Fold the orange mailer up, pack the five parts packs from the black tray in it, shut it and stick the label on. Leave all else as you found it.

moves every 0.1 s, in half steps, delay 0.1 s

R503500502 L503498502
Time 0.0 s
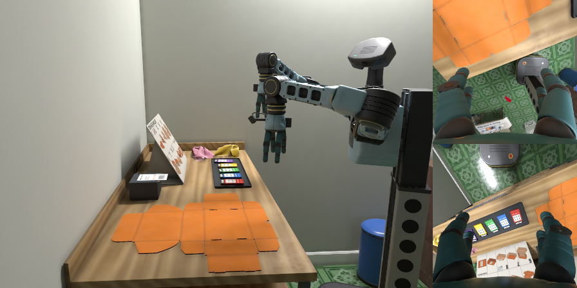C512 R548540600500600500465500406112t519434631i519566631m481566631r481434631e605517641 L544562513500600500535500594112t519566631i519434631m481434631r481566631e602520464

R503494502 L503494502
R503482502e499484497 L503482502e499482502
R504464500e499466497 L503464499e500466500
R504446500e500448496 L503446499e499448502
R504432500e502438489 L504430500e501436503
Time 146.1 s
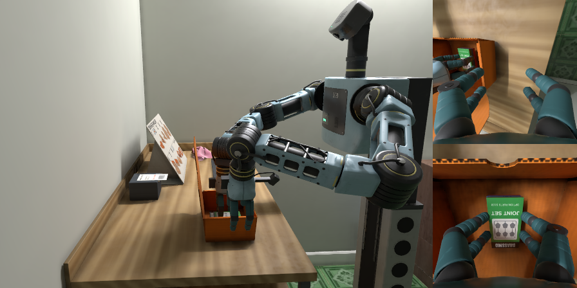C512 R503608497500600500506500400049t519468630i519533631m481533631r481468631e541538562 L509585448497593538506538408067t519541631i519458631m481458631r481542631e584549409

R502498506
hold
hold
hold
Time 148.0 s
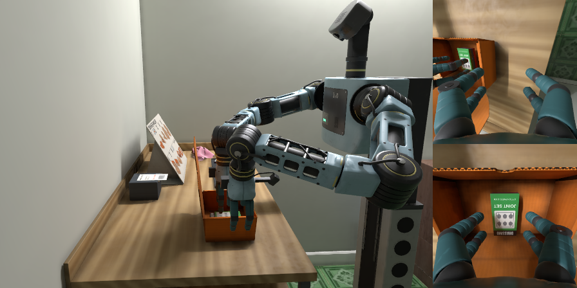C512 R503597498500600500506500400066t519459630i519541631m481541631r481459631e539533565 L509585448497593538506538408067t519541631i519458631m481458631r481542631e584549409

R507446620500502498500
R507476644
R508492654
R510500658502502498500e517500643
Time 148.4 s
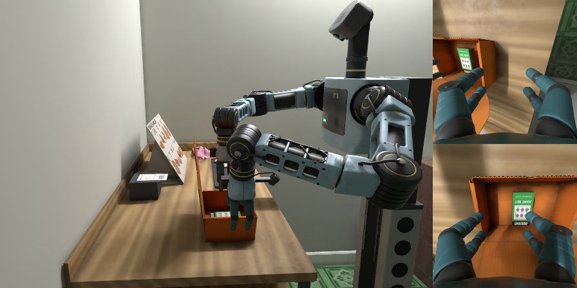C512 R503586513499600500506500400066t519459630i519541631m481541631r481459631e536528583 L509585448497593538506538408067t519541631i519458631m481458631r481542631e584549409

R510502660502504498500e529498640
R510504660e539492636
R510504662
R510504662502502498500
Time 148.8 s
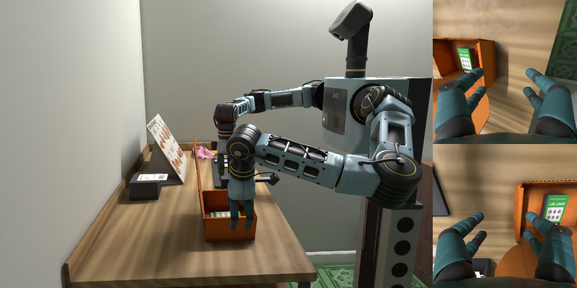C512 R504586537499600500504500400066t519459630i519541631m481541631r481459631e539528606 L509585448497593538506538408067t519541631i519458631m481458631r481542631e584549409

R510504660
R508504660
R508504660500502498500
R508504660
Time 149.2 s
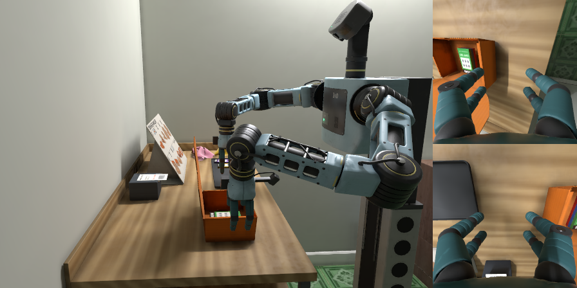C512 R505587561499600500504500400066t519459630i519541631m481541631r481459631e549527624 L509585448497593538506538408067t519541631i519458631m481458631r481542631e584549409

R510504660502504498500e583488581
R510504660e583484571
R510502660502504500500
R510504658
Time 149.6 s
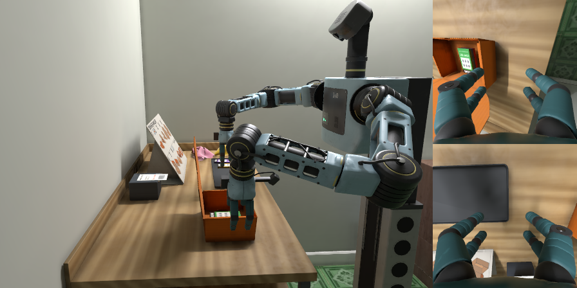C512 R506588585500600499502499400066t519459630i519541631m481541631r481459631e562525638 L509585448497593538506538408067t519541631i519458631m481458631r481542631e584549409

R510504658
R510504658502502500500
R508502658
R508502656502502500500
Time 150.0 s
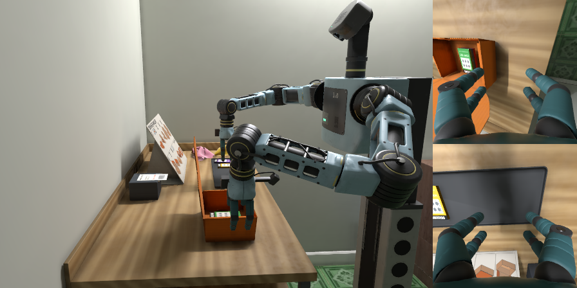C512 R508588610500600499501499400066t519459630i519541631m481541631r481459631e575524646 L510585448497593538506538408067t519541631i519458631m481458631r481542631e584549409

R508502656502502500500
R508508656
R508516654502504500500
R507538644
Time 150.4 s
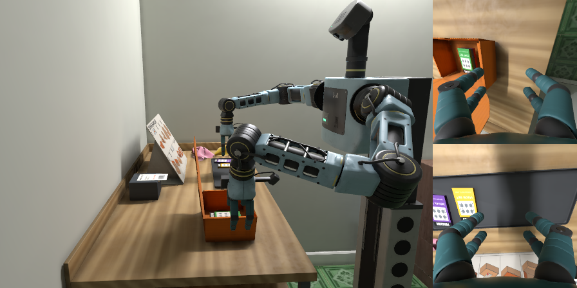C512 R508589634500600499500499400066t519459630i519541631m481541631r481459631e583523649 L509585448497593538506538408067t519541631i519458631m481458631r481542631e584549409

R504566628
R502572598
R500554560
R502528528
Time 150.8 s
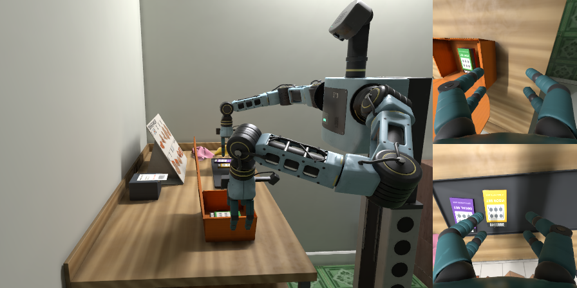C512 R509597654501600499499499400066t519459630i519541631m481541631r481459631e583524649 L510585448497593537506538407067t519541631i519458631m481458631r481542631e584549409

hold
hold
hold
hold
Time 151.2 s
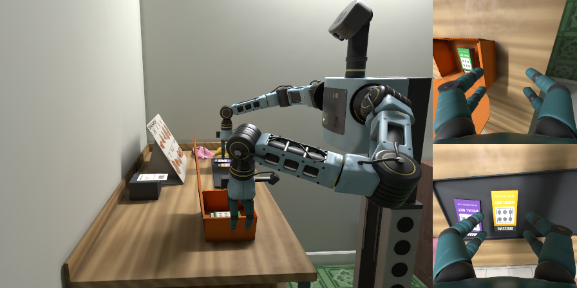C512 R509601658500600500499500400066t519459630i519541631m481541631r481459631e582525649 L509585448497593537506538407067t519541631i519458631m481458631r481542631e584549409

hold
R500500498
R500500496
R500500494
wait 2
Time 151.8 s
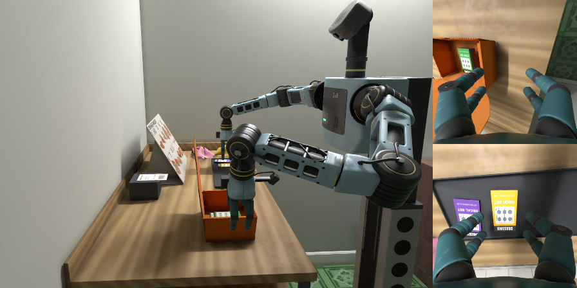C512 R509601658500600500499500400066t519459630i519541631m481541631r481459631e582525649 L509585448497593537506538407067t519541631i519458631m481458631r481542631e584549409

hold
hold
R506518500
R510538497500498500500
R510552497
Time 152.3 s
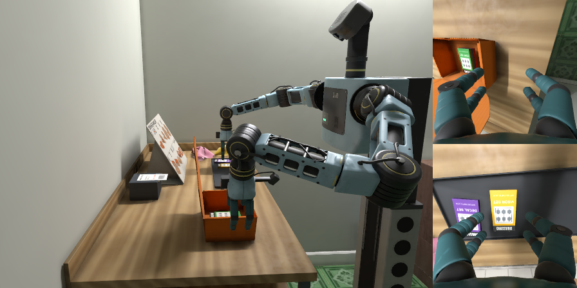C512 R508601657500600500499500400066t519459630i519541631m481541631r481459631e582526649 L509585448497593537506538407067t519541631i519458631m481458631r481542631e584549409

R508556498e488508495
R506548500
R504538500
R504524500
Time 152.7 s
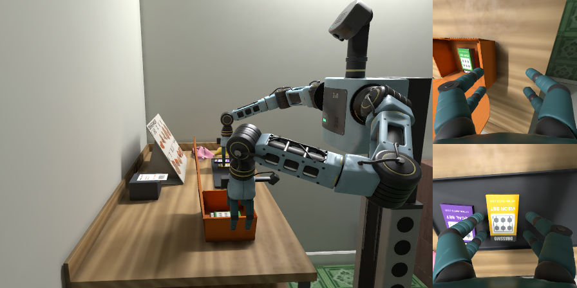C512 R510610657500600500499500400066t519459630i519541631m481541631r481459631e581527648 L509585448497593537506537407067t519541631i519458631m481458631r481542631e584549409

hold
hold
hold
hold
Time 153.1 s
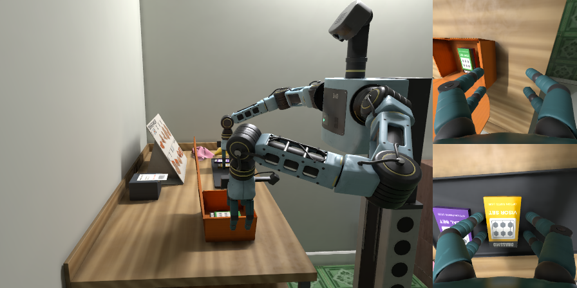C512 R510613657500600500499500400066t519459630i519541631m481541631r481459631e580528648 L509585448497593537506537407067t519541631i519458631m481458631r481542631e584550409

Rt500506500i500495500m500495500r500505500
hold
Ri500495500m500495500r500505500
Rt500505500i500495500m500495500r500505500
Rt500505500i500495500m500495500r500505500
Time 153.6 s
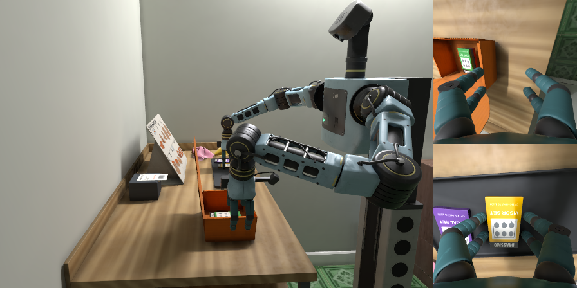C512 R510613657500600500499500400057t519464630i519537631m481537631r481463631e580528648 L509585448497593537506538407067t519541631i519458631m481458631r481542631e584550409

Ri500495500m500495500r500505500
Rt500500501i500500501m500495500r500501500
Rt500504500i500493499m500493499r500507499
Rt500510499i500485498m500486498r500515498
Rt500515497i500478495m500480496r500522496
R500496498m500480496
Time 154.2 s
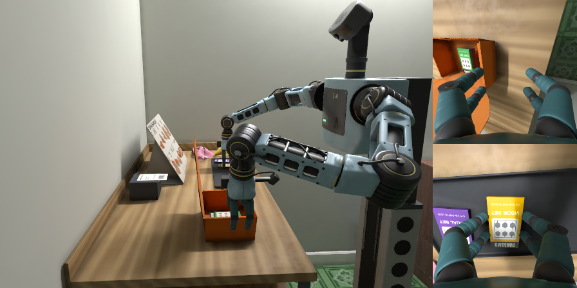C512 R510613657500600500499500400050t519468631i519534631m481533631r481467631e580528648 L509585448497593537506538407067t519541631i519458631m481458631r481542631e584550409

R502480498t500512497
R502458494m500480495
R503426488
R503408482r500519496
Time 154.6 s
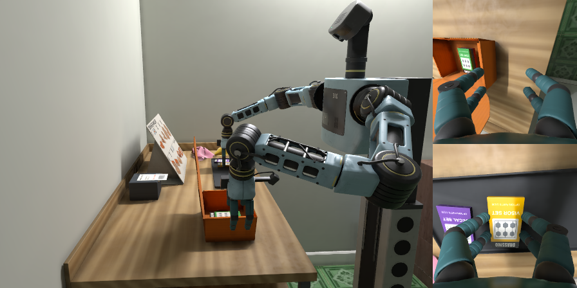C512 R510610657500600500500500400049t519469630i519534631m481533631r481468631e580527648 L509585448497593537506537407067t519541631i519458631m481458631r481542631e584550409

R503422484
hold
hold
R502492498
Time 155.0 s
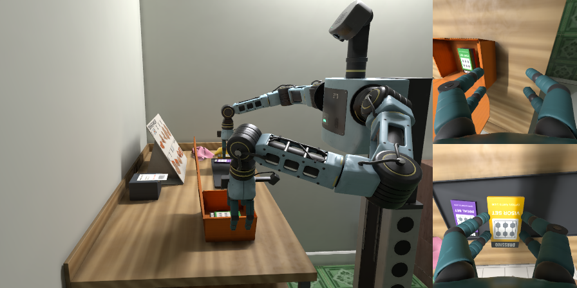C512 R510599655500600500499500400049t519469630i519534631m481533631r481468631e584524650 L510585448497593537506538407067t519541631i519458631m481458631r481542631e584550409

hold
hold
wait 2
R504476460
R505454422
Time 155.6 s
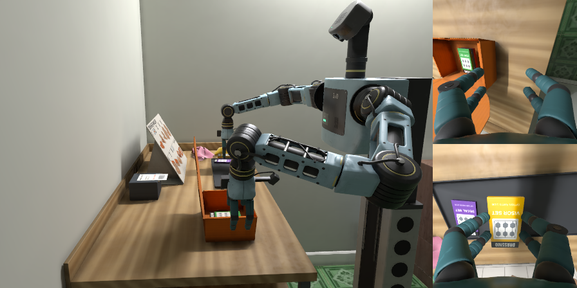C512 R510598655500600500499500400049t519469630i519534631m481533631r481468631e584524650 L509585448497593537506538407067t519541631i519458631m481458631r481542631e584550409

R505442383
R506446365
R503460356
R499474352498498500500
